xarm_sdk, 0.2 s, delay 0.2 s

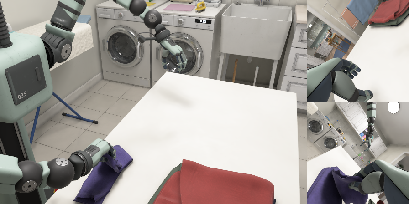R 444 -61 73, 7 55 -83, 12 82 56, 0, tips 14 31 105, 18 45 106, 4 44 107, -11 38 103. L 497 370 196, 0 1 -100, -99 16 0, 49, tips 12 -8 105, 18 -70 106, 3 -70 105, -11 -71 102. Base. Camera 825 -594 640, -34 79 -51, 92 39 -1
right.set_servo_cartesian([443.5, -60.7, 72.8, 146.1, -0.3, 172.1])
right.set_gripper_position(2)
right.move_thumb(13.5, 31.4, 105.4)
right.move_index(18.4, 44.7, 106.3)
right.move_middle(3.9, 43.8, 107.3)
right.move_ring(-10.8, 38.2, 102.6)
left.set_servo_cartesian([496.9, 369.9, 195.6, 180.0, 0.4, -99.3])
left.set_gripper_position(522)
left.move_thumb(12.5, -8.3, 104.6)
left.move_index(17.7, -70.4, 105.5)
left.move_middle(3.0, -70.4, 105.4)
left.move_ring(-10.7, -70.8, 102.1)
base.move(0.0, 0.0, 0.0)

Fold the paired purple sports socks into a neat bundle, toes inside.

right.set_servo_cartesian([441.5, -83.2, 49.5, 142.0, -0.4, 176.2])
right.set_gripper_position(0)
right.move_thumb(17.6, 68.4, 84.8)
right.move_index(15.0, 20.7, 94.0)
right.move_middle(4.7, 29.4, 99.3)
right.move_ring(-10.8, 38.8, 101.8)
left.set_servo_cartesian([496.8, 370.1, 195.5, 180.0, 0.4, -99.3])
left.set_gripper_position(524)
left.move_thumb(12.6, -8.1, 104.5)
left.move_index(17.7, -70.2, 105.5)
left.move_middle(3.0, -70.6, 105.4)
left.move_ring(-10.7, -70.6, 102.1)
base.move(0.1, 0.2, 0.0)
